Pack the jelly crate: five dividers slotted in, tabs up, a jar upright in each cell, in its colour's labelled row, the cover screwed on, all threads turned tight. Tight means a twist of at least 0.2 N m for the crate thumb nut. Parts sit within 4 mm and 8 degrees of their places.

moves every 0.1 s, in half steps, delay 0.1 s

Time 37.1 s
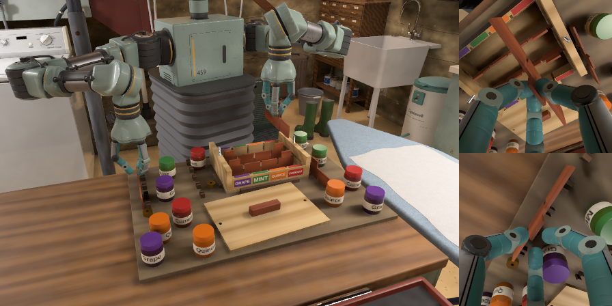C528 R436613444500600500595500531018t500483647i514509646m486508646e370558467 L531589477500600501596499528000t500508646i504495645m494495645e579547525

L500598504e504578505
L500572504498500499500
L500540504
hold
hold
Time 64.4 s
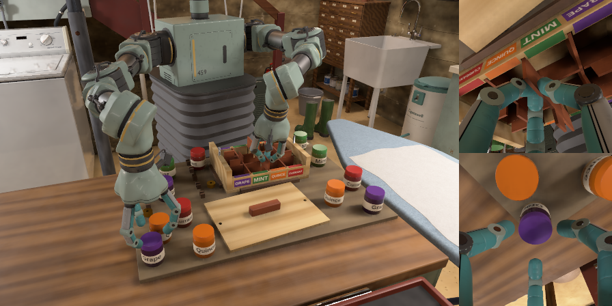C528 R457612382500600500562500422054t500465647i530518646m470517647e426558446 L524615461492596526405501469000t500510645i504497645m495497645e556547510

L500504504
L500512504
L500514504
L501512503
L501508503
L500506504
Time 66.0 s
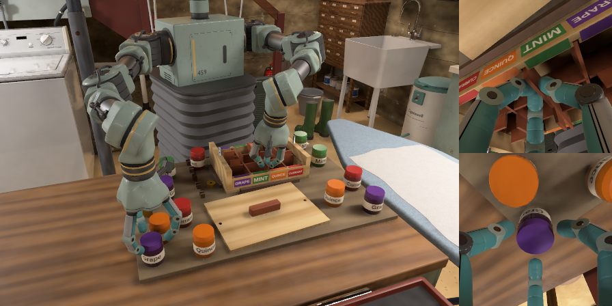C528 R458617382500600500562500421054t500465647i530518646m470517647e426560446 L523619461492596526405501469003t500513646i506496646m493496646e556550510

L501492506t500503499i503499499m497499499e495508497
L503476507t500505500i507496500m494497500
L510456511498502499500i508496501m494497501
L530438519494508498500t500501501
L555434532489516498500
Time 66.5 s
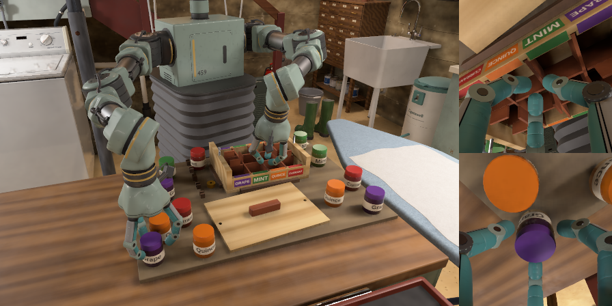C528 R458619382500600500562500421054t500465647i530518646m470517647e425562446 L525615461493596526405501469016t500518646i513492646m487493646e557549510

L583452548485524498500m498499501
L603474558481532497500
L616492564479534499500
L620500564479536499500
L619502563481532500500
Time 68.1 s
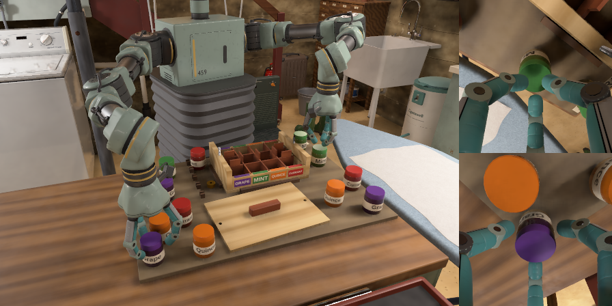C528 R458619382500600500562500421054t500465647i530518646m470517647e425562446 L567612482500600500401500511019t500517646i515491646m485491647e597541545

R500496504500502500500i491495500m509495500 Lt500517500i515492500m485491500
Rt500505500i495497500m504498500 Lt500516500
Rt500505500i496498500m505497500
Rt500505500i501500500m500500499
Rt500504499i494497498m506497498 Li502499500
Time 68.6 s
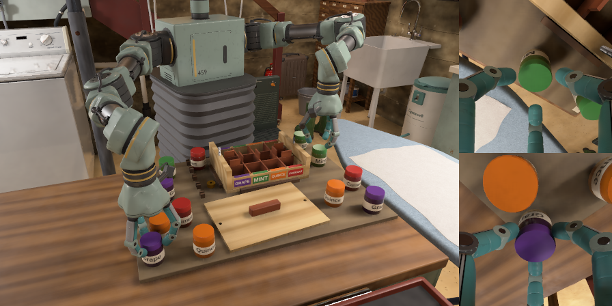C528 R458619382500600500561500421041t500471647i525514647m475514647e426562446 L567612482500600500401500511052t500534647i529483646m471483647e597541545

Rt500507497i489494496m511494496
R500494504i488493495m511493496
R500476504
R500450507500498500500i489494496m510495496
R500418507t500508497m511495496
R502396508500496500500t500509497i488494495m513494495
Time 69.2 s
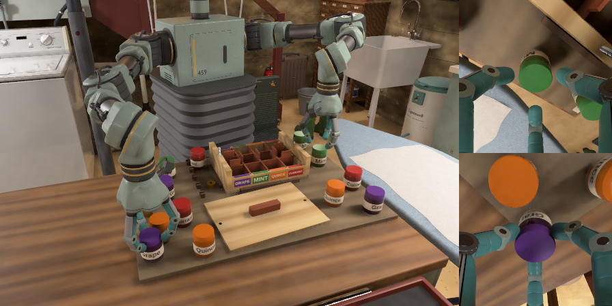C528 R457615382500600500561500421039t500472646i524513646m476513646e426560446 L567612482500600500401500511053t500535646i530483646m470483647e597541545

R507400519500490500500t500510496i486493494m514493494
R517418532500478500500m515493494
R529450551500458500500
R538470567500440500500i486492494
R548488582500428500500
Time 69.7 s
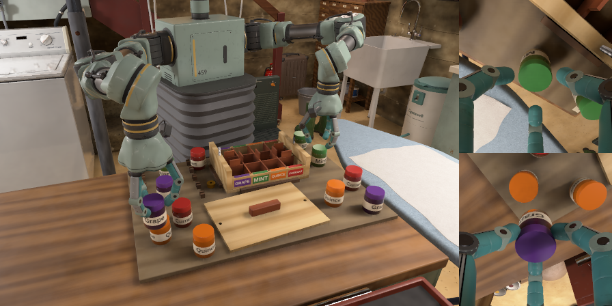C528 R461598387500600500574500433039t500473646i524514646m476513646e423550446 L567612482500600500401500511053t500535646i530483646m470483647e597541545

R551492589500422500500
R555494593500418500500
R556494592502416501500
R556494592502418501500
R556494592502418501500
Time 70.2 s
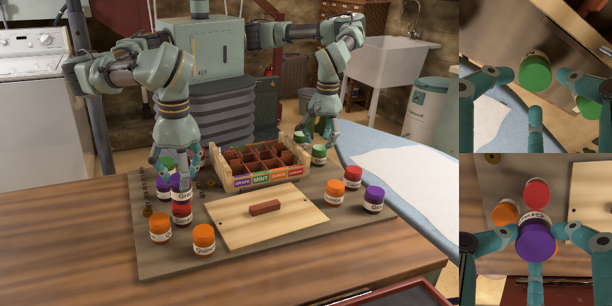C528 R473597406500600500599500488039t500473646i524513646m477513646e416550446 L567612482500600500401500511053t500535646i530483646m470483647e597541545

R556492592500418500500
R556492592501418498500
R556494592501418498500
R556494592503418499500
R556494592500418500500
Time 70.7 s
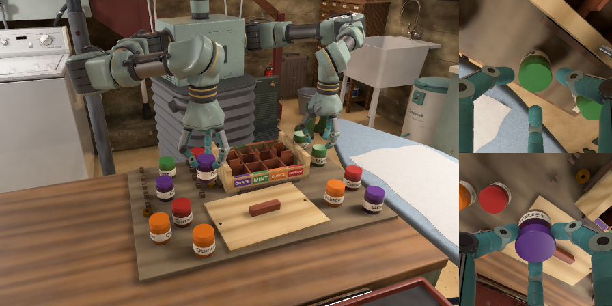C528 R485596426500600500587500550039t500473646i524513646m477513646e418549446 L567612482500600500401500511053t500535646i530483646m470483647e596541545

R554494591500418500500
R554494591500418500500i485493494
R553494588500420500500
R549498583500426500500
R543504574502436501500
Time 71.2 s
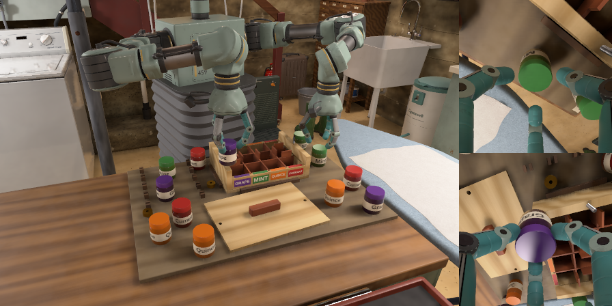C528 R498596446500600499540501592039t500473646i524514646m477513646e427547446 L567612482500600500401500511053t500535646i530483646m470483647e596541545

R530512554503452499500
R519516533501470498500
R507514516
R501506506500496500500
hold
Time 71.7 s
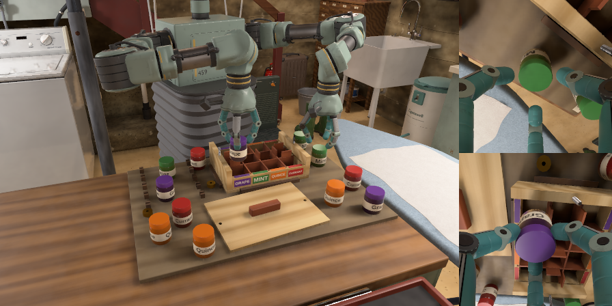C528 R504599455500600500512500599039t500473646i524514646m477513646e434547446 L567612482500600500401500511053t500535646i530483646m470483647e596541545

R499496502
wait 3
R497496501
R498498499 L500496500
hold
hold
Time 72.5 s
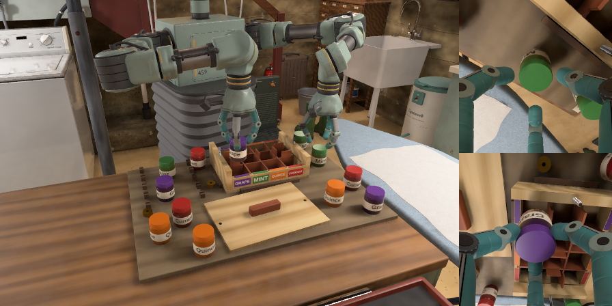C528 R504599454500600500512500599039t500473646i524514646m477513646e434547446 L567612482500600500401500511053t500535646i530483646m470483647e597541545

R499496502
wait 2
R498504503 L498516503499502502500
R498514503499500497500t500509497i485493494m515494494 L498534503498502503500
R496522502 L498544503e503544495
R499524502 L499538502
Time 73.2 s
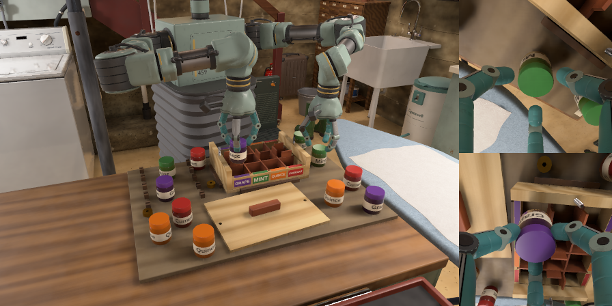C528 R503601454500600500512500599039t500473646i524514646m477514646e434548446 L567615482499600500401499512053t500535646i530483646m470483647e597543545

R499526502501500498500 L499524502
R499530502
R496532502
R498534503
R498534503
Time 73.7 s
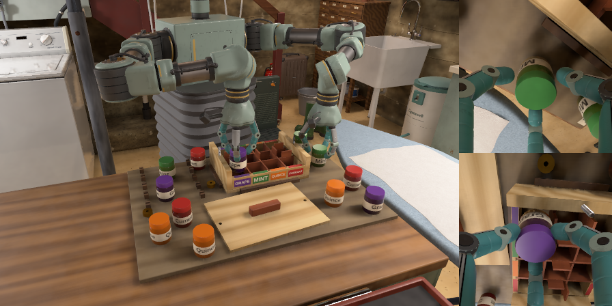C528 R503608454501600500512499599039t500473646i524514646m477514646e433553446 L567620482499600499401499512053t500535646i530483646m470483647e597548545

R499532502
R499520502
hold
hold
hold
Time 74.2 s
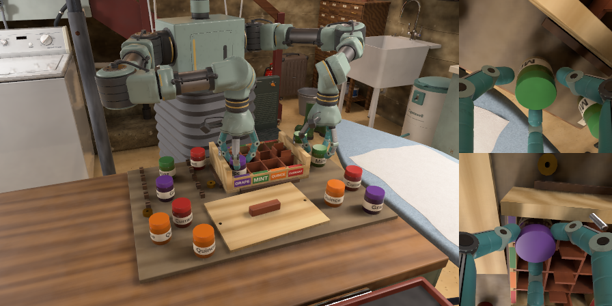C528 R503613454501600501512499599039t500473646i524514646m477514646e433557446 L567620482499600499401499512053t500535646i530483646m470483647e597548545

R501496503500502500500t500505499i492497498m508497498 Lt500492500i493504500m507504500
Rt500501500i499500500m501500500 L499496502500502500500t500498500i498501500m503502500
Rt500499500i501501500m499501500 Lt500494499i493504498m508504498
R498494503t500497500i502502500m498501500 Lt500495500i496502500m505503500
R498476503t500497500i503502500m497502500 Lt500495500
